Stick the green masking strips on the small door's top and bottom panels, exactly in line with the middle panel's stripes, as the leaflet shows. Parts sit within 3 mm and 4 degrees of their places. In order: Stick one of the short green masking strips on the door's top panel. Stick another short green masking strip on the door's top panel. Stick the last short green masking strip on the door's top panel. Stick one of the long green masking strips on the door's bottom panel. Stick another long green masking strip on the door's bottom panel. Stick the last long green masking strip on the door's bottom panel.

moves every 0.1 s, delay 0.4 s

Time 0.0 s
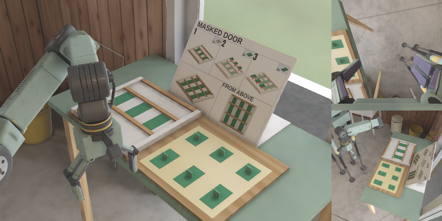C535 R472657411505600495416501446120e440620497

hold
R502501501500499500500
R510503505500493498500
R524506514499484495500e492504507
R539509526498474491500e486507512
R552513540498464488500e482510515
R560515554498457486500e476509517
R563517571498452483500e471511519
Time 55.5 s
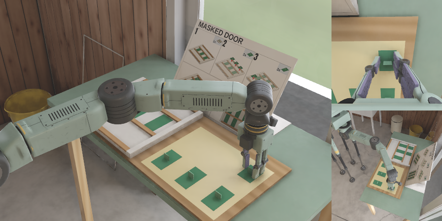C535 R565704472505600504565500424034e472648476

hold
R501501499
R501501499500500499466
hold
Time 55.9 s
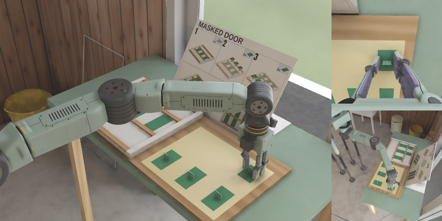C535 R565704472505600505567500425034e472648475

hold
hold
hold
hold
hold
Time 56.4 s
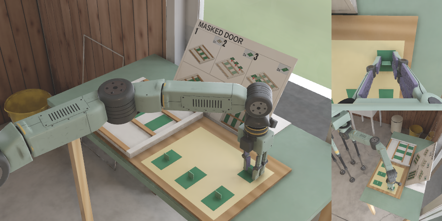C535 R566705472506600505566500425028e472648476

hold
R498498502498500499500
R495495506495500496500
R487493515486500489500
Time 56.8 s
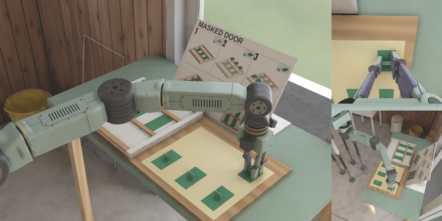C535 R566705472506600505567500425021e472648476

R478490525477500480500
R476488529477499480500
R485489518485499487500
hold
hold
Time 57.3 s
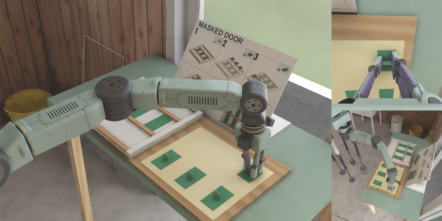C535 R565705472509600501566495425022e467649483

hold
hold
R499495499
hold
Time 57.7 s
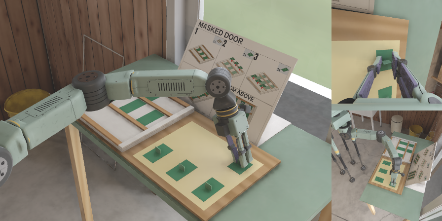C535 R558703480530593478562463431025e450655500

R500499499504500503500
R501503499510499507510
R501503499514499508509
R501502499516499507500
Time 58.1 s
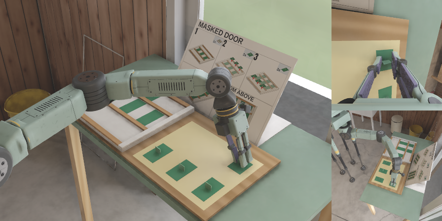C535 R558702480530593478562463431025e450655500

R501504499517499507500
R501503498516499507500
R500501498512499505500
hold
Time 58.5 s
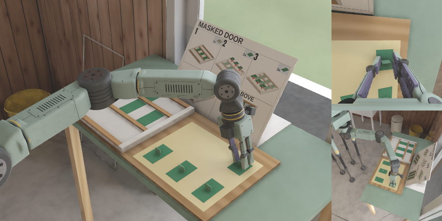C535 R559703479521597492565480427033e455651496

hold
hold
hold
R501500501
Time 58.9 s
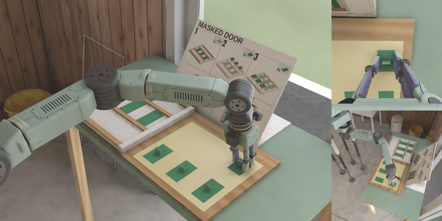C535 R559704479513598511567499426034e462646489

R501501501501500501466
R501501501
R500500500500500500500
R500500501
hold
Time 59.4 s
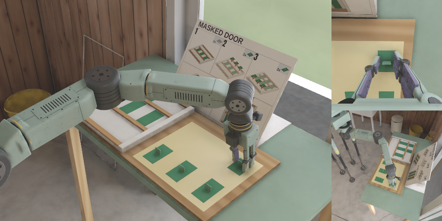C535 R559704479513598511567499426034e462646489

hold
hold
hold
R506479494508500507500
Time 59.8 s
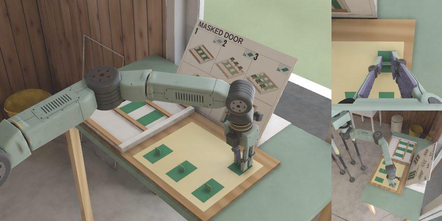C535 R559704479513598512567500426022e462646488

R511458489515500514500
R514449483517500514500
R508485486510500507500
R504520493502501500500
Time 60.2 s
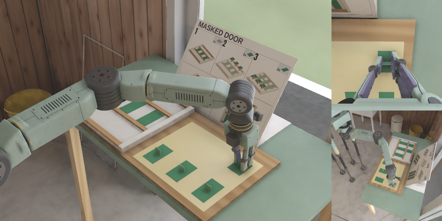C535 R559704479512599512567501426021e462646488

R500527500499500498500
R499505501
hold
hold
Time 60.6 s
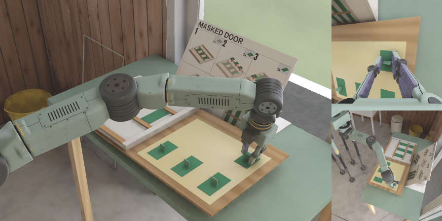C535 R563695475497596528565523428024e475640468

hold
hold
hold
R498498501497500497500
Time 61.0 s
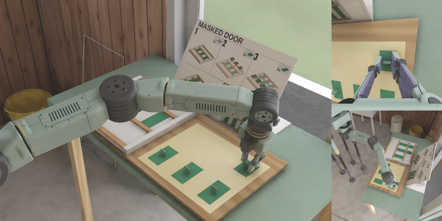C535 R564700475500597526566520427023e474643471

R498502501494500494500
R498503501492500492500
R498504502492500493511
R498503502493500495500
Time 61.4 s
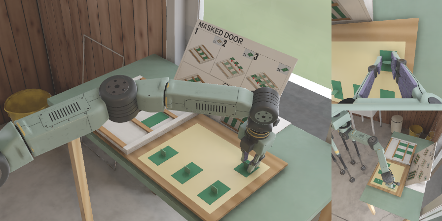C535 R564701475500597526566520427023e474643471

R498502501495500497500
hold
R500500499499502499500
R500500499500510500500
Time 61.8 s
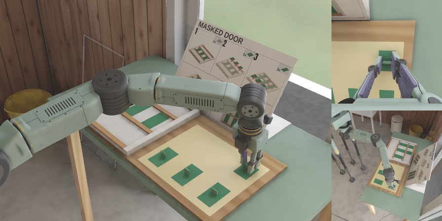C535 R563703475511598515567504426025e468644481

R498501499500521501500
R497501498500534501500
R496501498500544501500
R495501499500549501500
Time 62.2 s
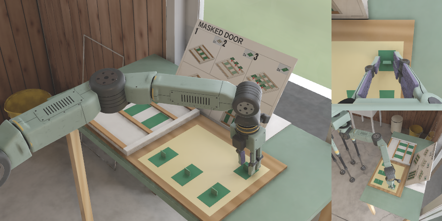C535 R563703475513598512566500425034e466645484

R494501501500551502500
R494501503500553502500
R496501505500553501500
R498501506500548501500
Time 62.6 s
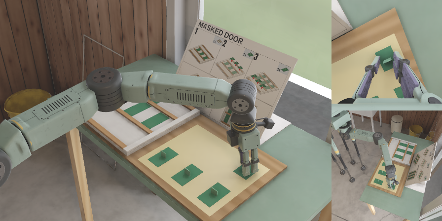C535 R561703474516599504520501402034e463646487

R499501506500541501500
R499500503500525501500
hold
R500500500
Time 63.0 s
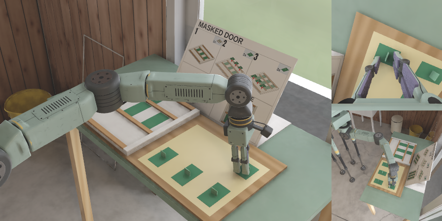C535 R559704476513599493449501414034e462649490

hold
R500500500500500500500
hold
hold
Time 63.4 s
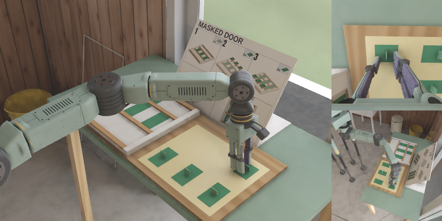C535 R559704477509599489426500433034e463650488

hold
R501502500500501500484
R501504500500501500478
hold
R500502500
hold
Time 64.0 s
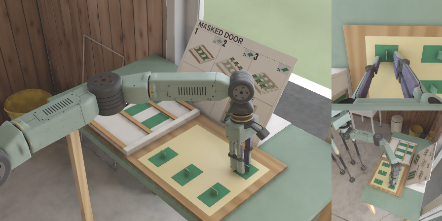C535 R559704477509599489426500433034e463650488

R500501500500500500488
R500500500
hold
hold
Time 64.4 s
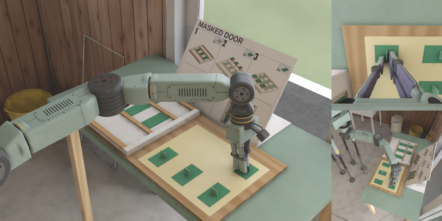C535 R559705477509599489425500433012e464651488

hold
hold
hold
hold
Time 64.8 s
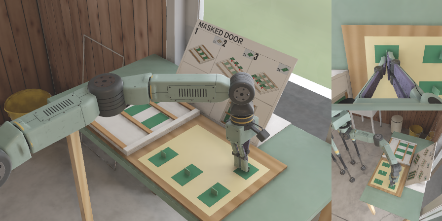C535 R559705477509599489425500433002e464651488

R499499501495500495500
R498497502490500491500
R498497502490500492500
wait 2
R498498499504500494500
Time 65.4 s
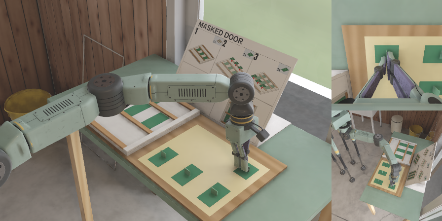C535 R559705477511599488425500434001e462651489

R496497497509500489500
R494494496511501486500e474497522
R493491495510502487500e475496519
R495491496506502491500e484498512
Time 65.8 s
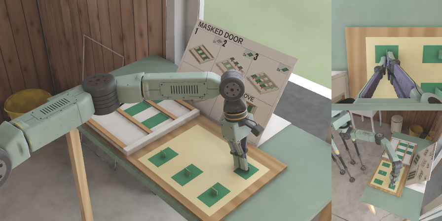C535 R559705477517596480425500434002e458654493

hold
hold
hold
R499493501501500498500
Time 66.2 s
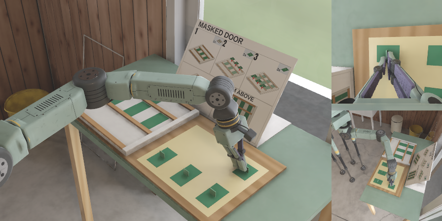C535 R558704476532595493427520435003e450652500

R500495501500500501511
R502499501497500507500
R504501501495500512500
R504506500494499515500
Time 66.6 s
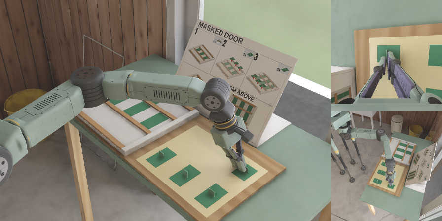C535 R557704475534594494427523436003e449652501

R504505500496499515500
R502502499500500511500
R501501498503500507500
hold
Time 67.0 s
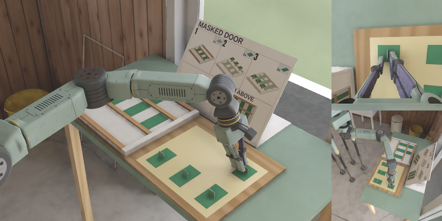C535 R557703476528596492426516435014e453652498

hold
hold
hold
hold
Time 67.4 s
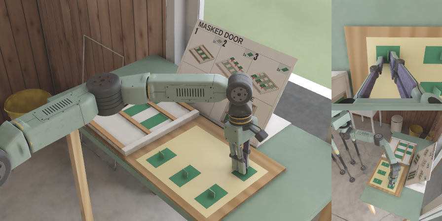C535 R559705475510599489425500434017e463651489

R499501500
R498502499500501500495
R498502499
R499502499
hold
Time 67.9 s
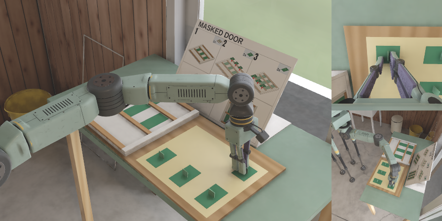C535 R559705476509599490425500434017e463651488

R500502501500500500488
hold
hold
hold
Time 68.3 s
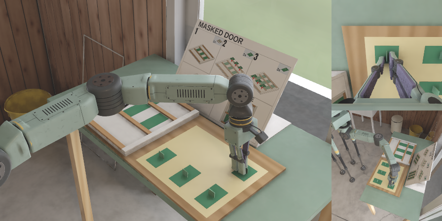C535 R558705475509599490424500435012e463651489

hold
hold
hold
hold
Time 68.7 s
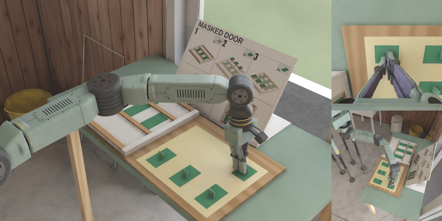C535 R558705475509599490424500435002e463651489

R498499499498481491500
R495498497497464482500
R495497497496468483500
R497497498496484491500
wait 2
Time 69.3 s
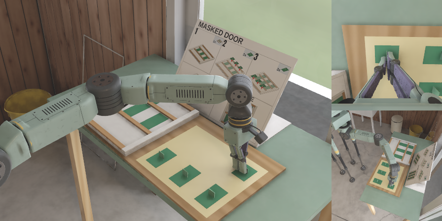C535 R558705475513599491429503429003e460651491

R500496499499499499521
hold
hold
R500500500499497500500
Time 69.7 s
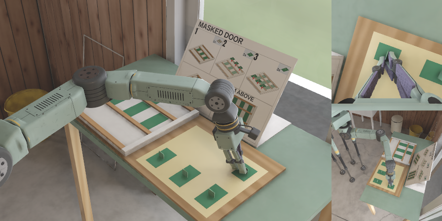C535 R557705474529596494452509413008e451651499

R501500498499490501500
R502500496498480502500
R505499494497468503500
R507499495496458504500
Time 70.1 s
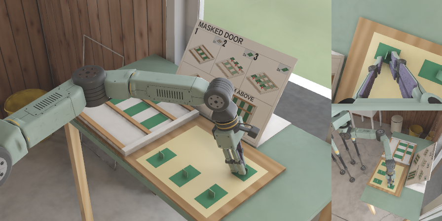C535 R556704474529595494452509412026e451651500

R508499497496452504500
R508499499496450504500
R508499502496450505500
R506500504496455505500
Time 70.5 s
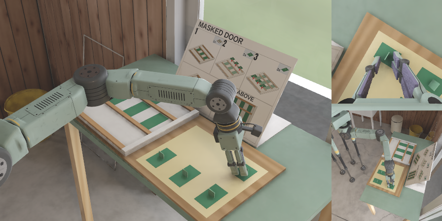C535 R557704473528596499477505403033e453649498

R503501503498472503500
R501501501500489501500
R500501500
R500500500500500499500
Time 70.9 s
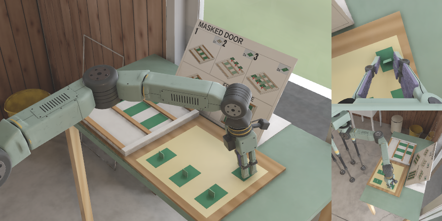C535 R560703473520598508536501407033e462646489

hold
hold
hold
R501502499
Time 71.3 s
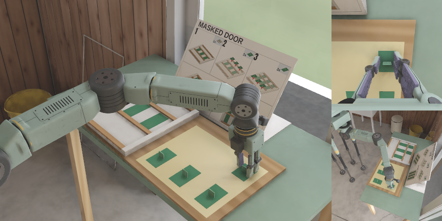C535 R561704474513599511566500425033e465646485

R501502499500500500467
R500502499
hold
hold
hold
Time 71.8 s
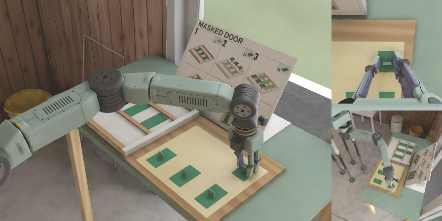C535 R561704474513598511566500425033e465646486

hold
hold
hold
R499499502491500493500
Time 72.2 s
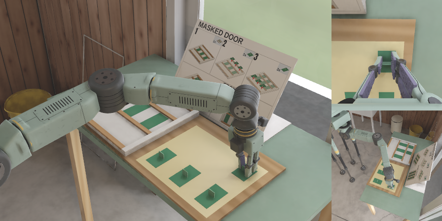C535 R561704473513598511566500425022e465646485

R498498503484500487500
R498497503486500488500
R499498502495500495500
R501500500506500506500
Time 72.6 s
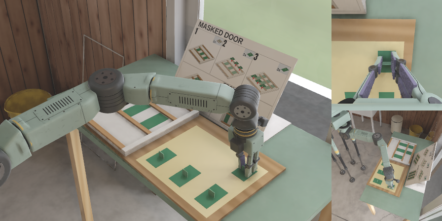C535 R561704473513598511566500425021e465646485

R503501498515500514500
R507499493522500519500
R511495489524500519500
R513491486521501517500
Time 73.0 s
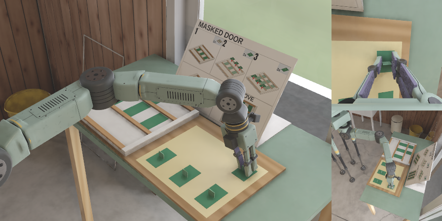C535 R561704474525597498564481426024e457649494

R509491488513501510500
hold
hold
R501494498502500499500
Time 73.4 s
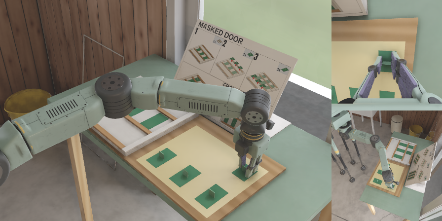C535 R563704473501597523565517426024e473645474

hold
hold
R500498499496500496500
R500500500491500491540
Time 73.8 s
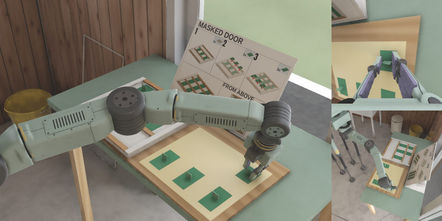C535 R565703470493594533562530428024e479645461

R499501501488500489540
R499502501489500490540
R500500500493500494540
R501498498497500497540
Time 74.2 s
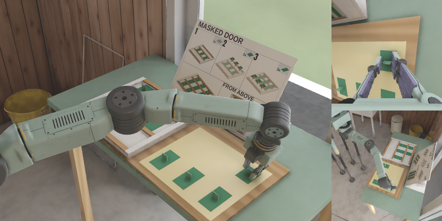C535 R565703470493594534562530428024e478645463

R502499496500501497540
R503500496502501496540
R503500496502500496533
R504500495502500496500
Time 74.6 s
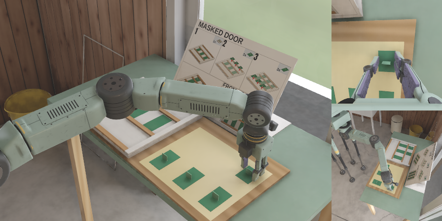C535 R564703470508598519565509425043e471644477

R504500495502500496500
R503500495502500496500
R503501495502500496500
R503501496502500496500
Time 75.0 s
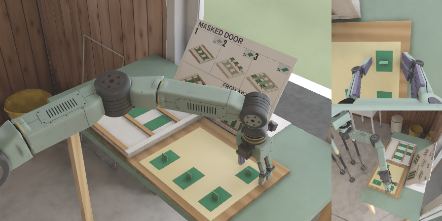C535 R566703469513597520565507425078e470644478

R504501496501501496500
R503501496501501496500
R502504497501500497500
R502506498
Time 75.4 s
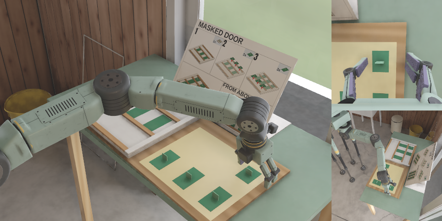C535 R567703467518596523566506425094e469643479

R501506499
R500504500
hold
R500501500
